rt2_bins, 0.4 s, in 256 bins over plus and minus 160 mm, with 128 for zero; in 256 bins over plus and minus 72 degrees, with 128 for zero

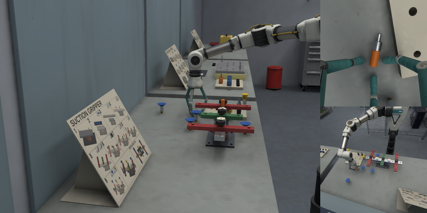R 619 -419 14, -1 -1 -100, -72 69 0, 40, tips 0 -26 199, 22 13 199, -23 13 199. Base. Camera 455 1519 603, 17 -95 -27, -98 -18 0

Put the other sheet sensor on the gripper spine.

0 126 120 127 129 127 114 197 128 128 128 128 128 128 128 128 128 128 128 128
